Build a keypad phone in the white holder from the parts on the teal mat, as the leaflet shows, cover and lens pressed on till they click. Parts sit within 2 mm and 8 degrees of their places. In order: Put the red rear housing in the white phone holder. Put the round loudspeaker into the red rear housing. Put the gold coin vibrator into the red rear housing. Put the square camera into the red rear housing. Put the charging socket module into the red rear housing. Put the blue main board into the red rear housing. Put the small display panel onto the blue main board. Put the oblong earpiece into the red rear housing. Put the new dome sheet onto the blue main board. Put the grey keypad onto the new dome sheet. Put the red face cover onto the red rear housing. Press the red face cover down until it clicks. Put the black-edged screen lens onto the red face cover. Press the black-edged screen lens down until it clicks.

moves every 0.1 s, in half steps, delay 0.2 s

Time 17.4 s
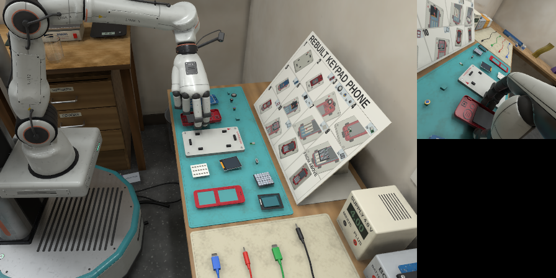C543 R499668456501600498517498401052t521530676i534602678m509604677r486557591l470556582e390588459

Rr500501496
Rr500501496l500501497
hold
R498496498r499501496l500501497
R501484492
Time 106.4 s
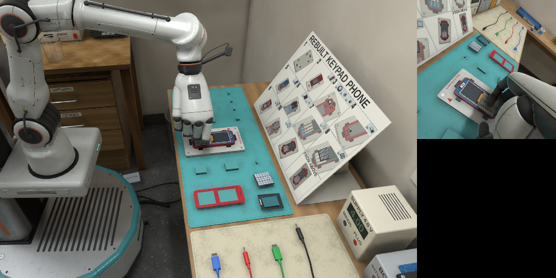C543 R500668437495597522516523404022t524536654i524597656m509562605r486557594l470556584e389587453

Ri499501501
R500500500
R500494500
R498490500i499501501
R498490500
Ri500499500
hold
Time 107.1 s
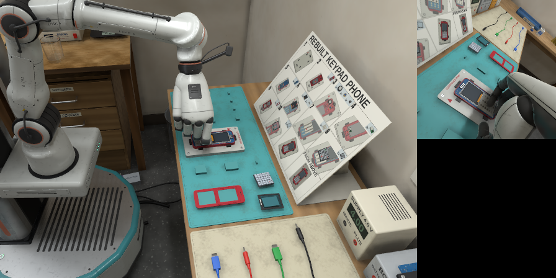C543 R500667437495597522516523404022t524536654i524597657m509562605r486557594l470556584e389587453

hold
R496492487498500500500
R494486473494500497500
R490488448488500496500
R485494423482500497500
R483496411480500497500
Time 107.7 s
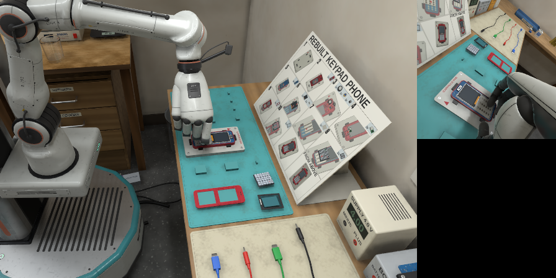C543 R500666435496598520516521403022t524536654i524597657m509562605r486557594l470556584e388587453

R481496408478500497500
R485496427480500497500
R490496448486500498500
R494498473492500499500
hold
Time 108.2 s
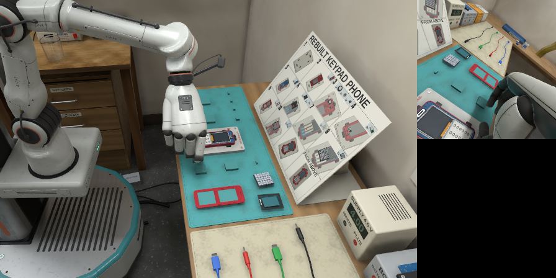C543 R496665412498600504517504401022t524536654i524597657m509562605r486557594l470556584e383586451

hold
hold
R525500492
R555500482498498500500
R585500474498496500500
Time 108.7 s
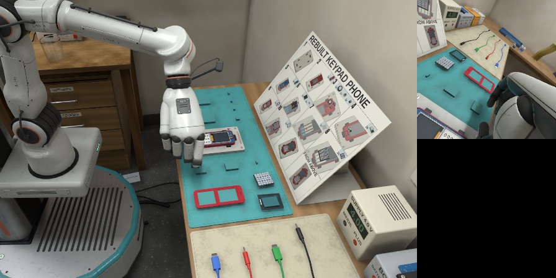C543 R495664409499600501517501401022t524536654i524597657m509562605r486557594l470556584e383586451

R604500469500494500500
R614502466500494498500
R614502466498494498500
R616500467499494496500
R610504468499494496500
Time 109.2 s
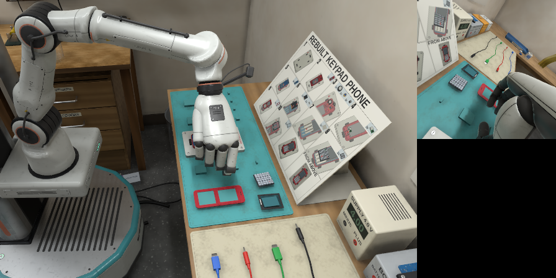C543 R518665402498600501520501402022t524536654i524597657m509562605r486557594l470556584e405593448

R583516474
R555526484499496496500
R527518492
hold
hold
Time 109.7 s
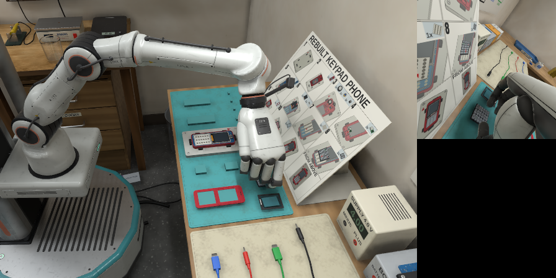C543 R543669394497600500524501403022t524536654i524597657m509562605r486557594l470556584e429608443

hold
R500504500
R500508500
R498512500500502498500
R498510502
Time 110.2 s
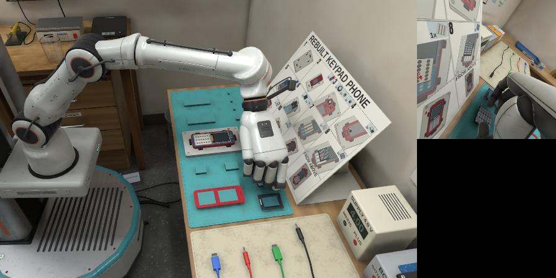C543 R544670394499600500525500403022t524536654i524597657m509562605r486557594l470556584e429609443

hold
hold
hold
hold
R498498500t500503500i500497500
Rt501505500i501495500
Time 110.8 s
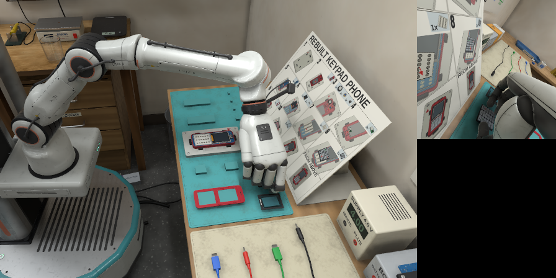C543 R544672394500600500524500403022t524536654i524597657m509562605r486557594l470556584e429608443

Ri501495500
Rt500503500i501494500
Rt499500500i500498499m500500499r500500499
Rt500500499i500498498m500500496r500500496l501500497
Rm500500495
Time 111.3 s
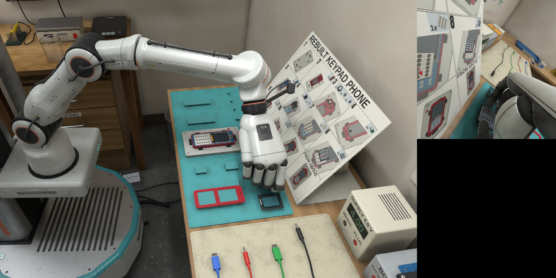C543 R544672394500600500524500403017t524539655i525593658m509562605r486557594l470556584e429608443

Rt500503499i500497499m500500496r500500496l501501496
Rt500504499m500500496r500501496l500501497
hold
hold
R493482505
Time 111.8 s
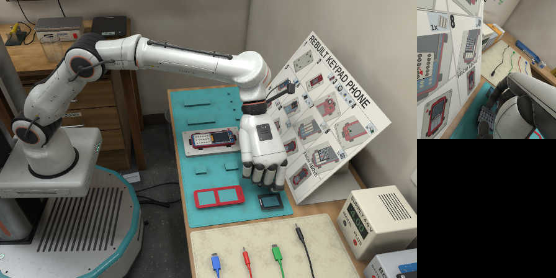C543 R544672394500600500524500403017t524538655i524592657m509562598r486558588l470557579e429608443

R482468515500502498500
R456466536
R433478555500504500500
R419488567500506502500
R415498570500506502500
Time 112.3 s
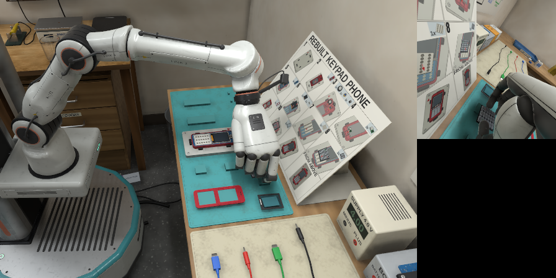C543 R538667400501600500523500403017t524539655i524592657m509562597r486558587l470557579e424604445

R413502572500506502500
R413502572501506504500
R410502574
R415502570501504504500
R436506551501504504500
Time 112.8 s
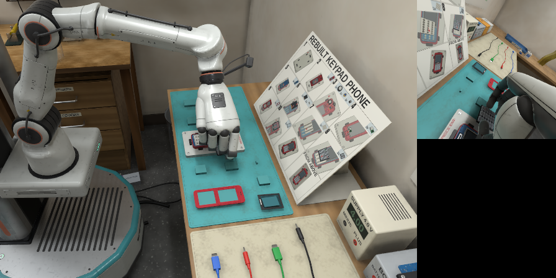C543 R518667417502600499518499402017t524539655i524592657m509562597r486558587l470557579e402591452

R457512534
R477510517
R493502505502502502500
R498500500
R498500500502500502500
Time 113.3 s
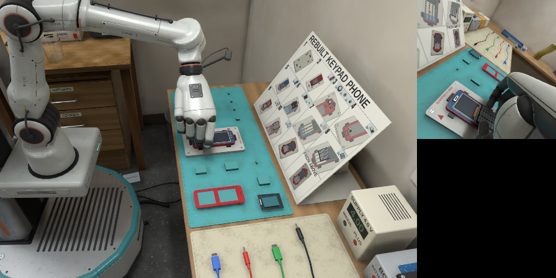C543 R503668429500600499516499401017t524539655i524592657m509562597r486558587l470557579e390587454

hold
hold
R500502500502502500500
R500506500
R500504498500502500500
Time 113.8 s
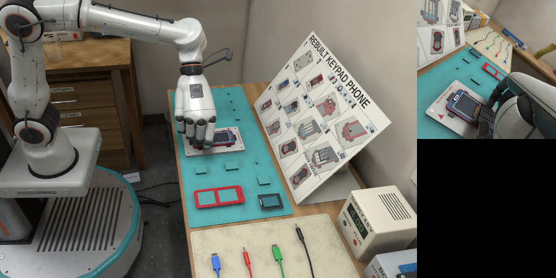C543 R503668429499600500516500401017t524539655i524592657m509562597r486558587l470557579e390588454

hold
R498500500
hold
hold
hold
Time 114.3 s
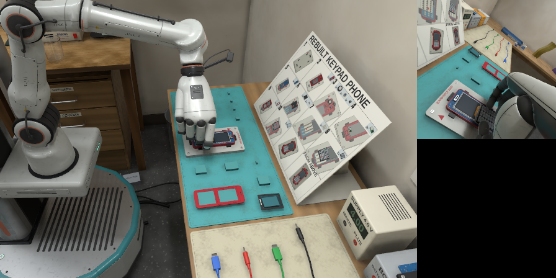C543 R503669429499600500514500401017t524538655i524592657m509562597r486558587l470557579e391588454

R498500500
hold
hold
hold
Rt500502500i500498500l500500499
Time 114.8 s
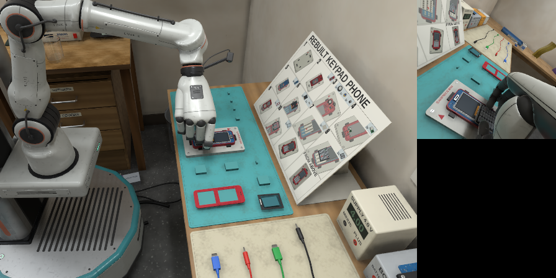C543 R503669429499600500514500401017t524538655i524592657m509562597r486558587l470557579e391588454

Rt500501500i500499500l500500499
Rt500499500i500501500l500500501
Rt500498500i500502500l500500501
Rt500497500i500503500
Rt500498500
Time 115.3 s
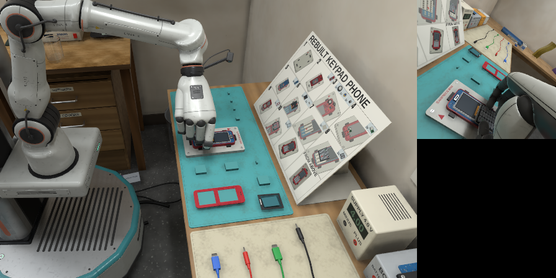C543 R503669429499600500514500401018t524538655i524592657m509562597r486558587l469557579e391588454

Ri500503500
Ri499502500
Ri499502500m500500502r500500502l501500501
Rt500501500m500500504r500500503l501500502
Rm500500504
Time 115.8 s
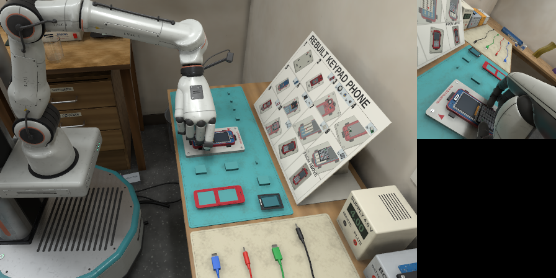C543 R503669429499600500514500401022t524535655i524596656m509562597r486558587l469557579e391588454

Rr500499502l500499502
hold
R497494495t499495500i499504500m500500501r500499502
R492482483t498493504i498507504m500500502r500500502l501500502
R484474459500498500500i499506504m500500503r499500502
R472478429
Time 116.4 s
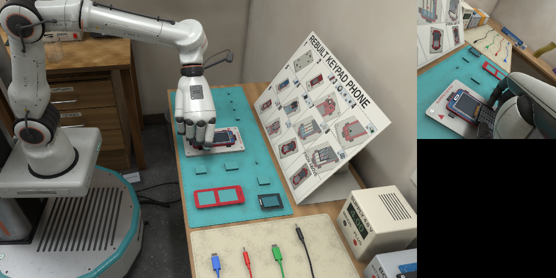C543 R503669429499600500514500401023t524535655i524598656m509562602r486557591l469556582e391588454

R466488414500498500500r500500501l500500501
R471492423500498500500m500500501r500500501
R480494446500498500500
R488496472
hold
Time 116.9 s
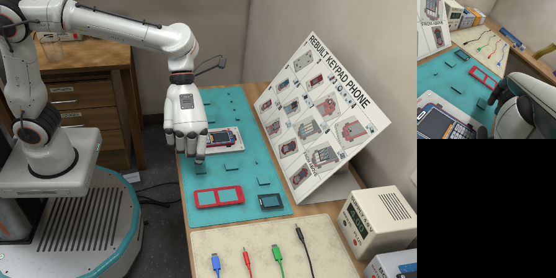C543 R496665412499600501516501401032t522529659i523604660m509562605r486557593l470556584e384586451

hold
hold
R513500480
R529500456
R542502431
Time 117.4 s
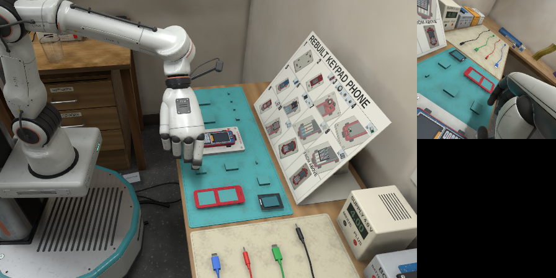C543 R495664408499600501516501401032t522529659i523604660m509562605r486557594l469556585e383586451

R550502419
R556504409
R556508411
R542520433498498498500
R527528455
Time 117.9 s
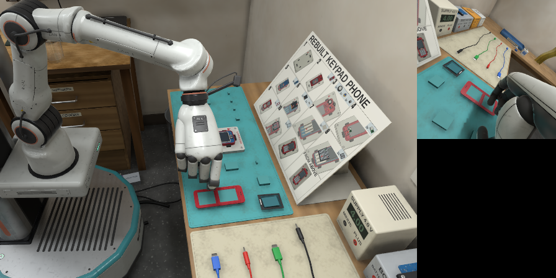C543 R505665393498600501516502401032t522529659i523604660m509562605r486557594l469556585e397590446

R511518479
R503504494
hold
hold
R498504502
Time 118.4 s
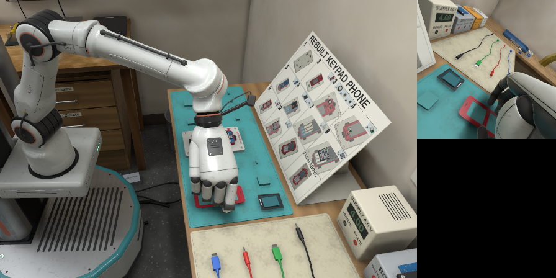C543 R514670380498600501517502402032t522529659i523604660m509562605r486557594l469556585e405593442

R498508502
R498510500
R498510500
hold
hold
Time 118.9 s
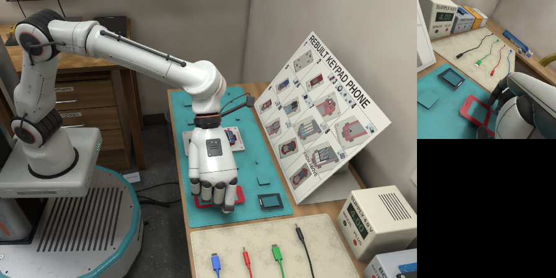C543 R514672380499600501517501402032t522529659i523604660m509562605r486557594l469556585e405593442

hold
R496498499502502500500
R496496499
hold
hold
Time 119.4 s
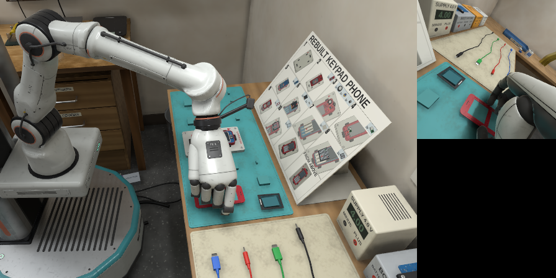C543 R513673380499600502516502401032t522529659i523604660m509562605r486557594l469556585e405593442

hold
R500500502500498498500
hold
hold
hold
R498498500t501505496i501495496
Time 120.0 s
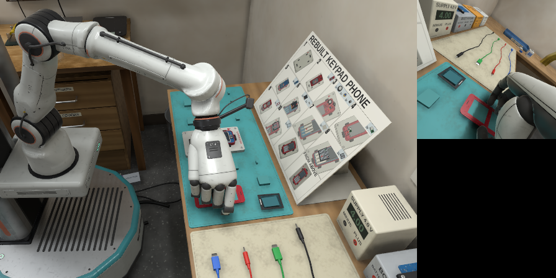C543 R513673380499600502517502402032t522529659i523604660m509562605r486557594l469556585e405593442

hold
Ri501495497
Rt500499502i500500501m500500499r500500499l501500499
Rm500500496r500501497l501500497
Rt500501501i500499500r500500496l501500496
Rt500502499m500500496r500500496
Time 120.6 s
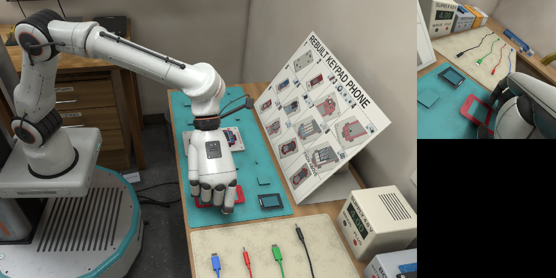C543 R513673380500600502517502402028t523532657i523600658m509562605r486557593l470556584e405593442

Rm500500496r500501497l500501497
hold
Rr500501498
hold
R497490504
R499476510
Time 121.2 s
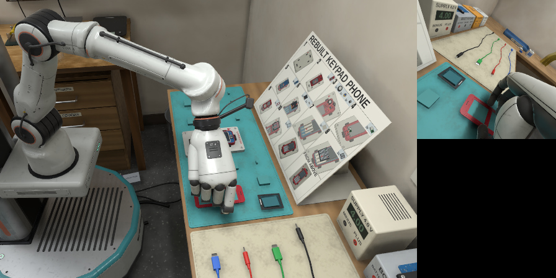C543 R513673380499600502517502402028t523532657i523600658m509562598r486558587l470557579e405593442

R497466532
R493466562
R493476586
R493488602
R492498610502502500500
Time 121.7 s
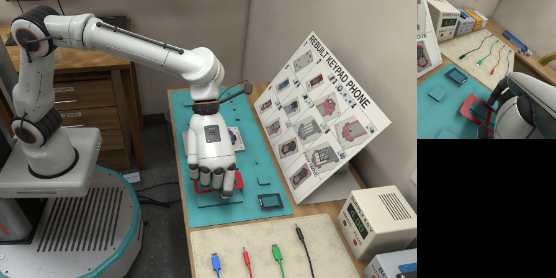C543 R513666389500600502517501402028t523532657i523601658m509562598r486558587l470557579e402592444

R490500610
R492500610502502502500
R492500606
R493506590
R495510564
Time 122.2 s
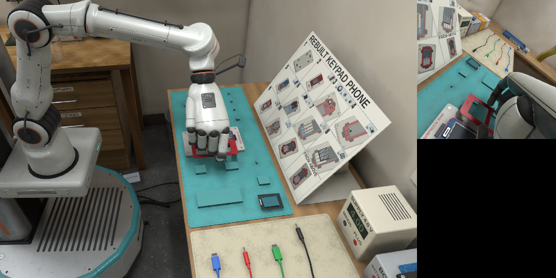C543 R511665418500600501516501401028t523532657i523601658m509562598r486558587l470557579e397589451

R496510538
R498506516
hold
hold
hold
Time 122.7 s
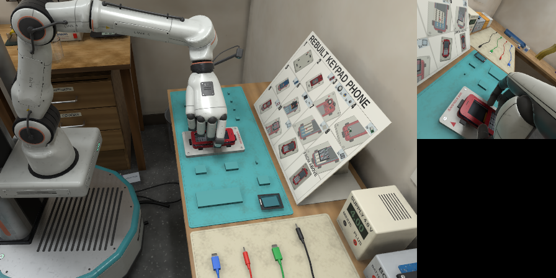C543 R510667431500600501516501401028t523532657i523601658m509562598r486558587l470557579e397589455

R500504498
R500508498
R500506498500500502500
hold
hold
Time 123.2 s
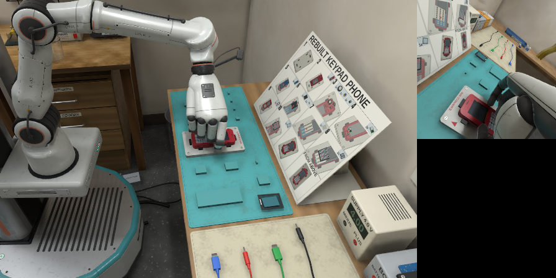C543 R510669431499600502516502401028t523532657i523601658m509562598r486558587l470557579e398590455

hold
R498500500
R498500500500502498500
hold
R498500500500502500500
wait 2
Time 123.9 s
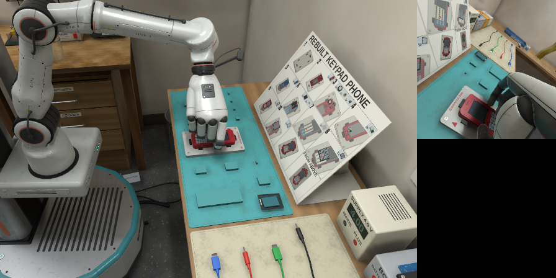C543 R510669431499600501515502401028t523532657i523601657m509562598r486558587l470557579e398590455

R500498500
R500496500t500501500i500499500
R498492500t500499501i500500501
R498488500t499499503i499501503
R498488500t498499503i499503504
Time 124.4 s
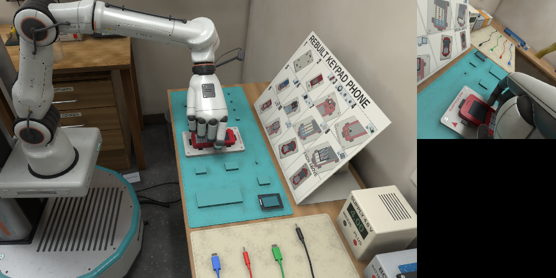C543 R511669431499600501514502401028t523532657i523601658m509562598r486558587l470557579e399590455

R498490500t498499502i499502503m500500501r500500501l500500501
Rt498498502i499502502m500500504r500500503l500500502
R498496498i500501501m500500505l500500502
Rt500498500m500500505r500500503l500500502
Rt502499500r500500503l500500502
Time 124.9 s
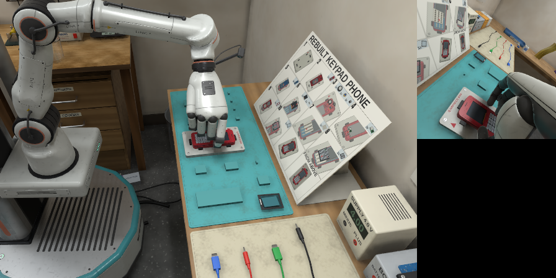C543 R510667431499600501514502401031t520530661i522604662m509561600r486558588l469557580e398590455

Rl500500502
R494498501496498499500m500500501r500499502
R492498501492496499500t501503495i501498495r500499502l501499502
R492498501494496499500t501505493i501496493
Ri501496495
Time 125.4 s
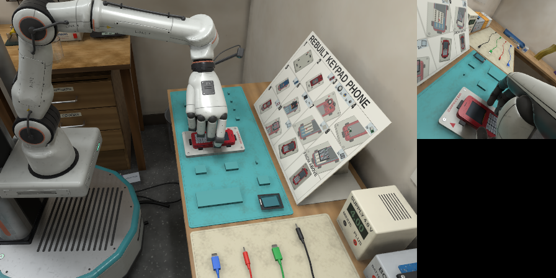C543 R510667431499600500515500401033t522529661i522604662m509561605r486557593l469557583e398590455

Rt501503498i501496499
Ri501496500
Rt500502500i500497500
Rt500502500
hold
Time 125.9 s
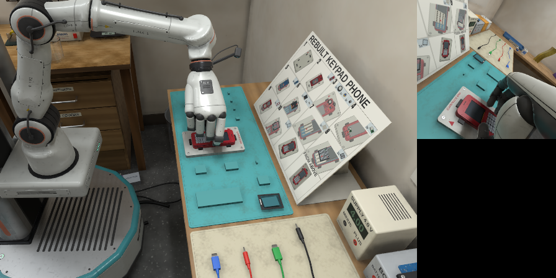C543 R509667431499600498517498401024t524534655i524598656m509561605r486557594l470556584e396589455

Rt501502500
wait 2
R498506498
R498514498
R498518498
R498516500
R498520500
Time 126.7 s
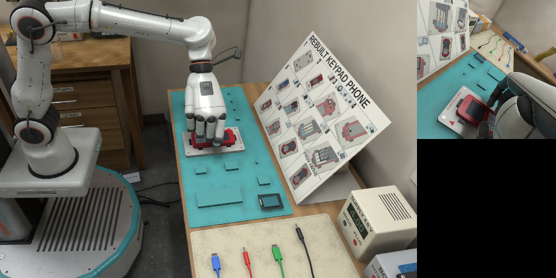C543 R509668431499600498517498401021t524537655i524596656m509561605r486557594l470556584e397589455

R498526500500500500500
Rt500500501i500501501
Rt500502501i500499501m500500499r500500498l500500499
Rt500504500i500496500m500500496r500500496l501500496
R498522500t501506500i501494500m500500495r500500496
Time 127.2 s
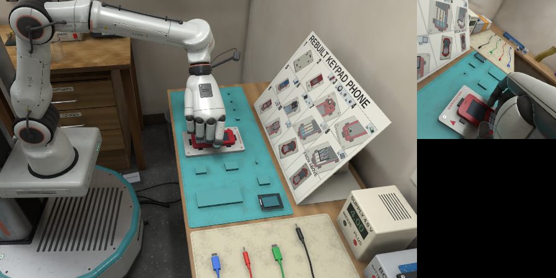C543 R510669430501600497517497401021t524537653i524596655m509561605r486557594l470556584e396589455

R498520500r500500497
R496506497499500504500t501503501i500499501m500499500r500500499l501500500
R495494493t500498502i499504502m500500503r499500502l500500502
R484490469501500504500t499495502i498508502r500500503
R470488443t499494501i499507501m500500503r500500503l500500503
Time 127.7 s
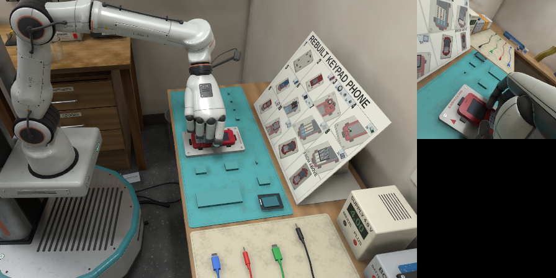C543 R509669431499600498517498401016t524539653i525592655m509561601r486557590l470556581e397589455

R461490423502500500500m500501503r500500502
R457492419502500500500l500500502
R462496430
R471496449
R484498473
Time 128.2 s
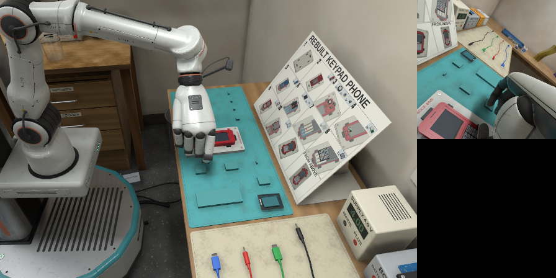C543 R501667414498600500517501401026t523533654i524600656m509562606r486557593l470556584e390587452

hold
R500500500500500500500
hold
hold
R511490492
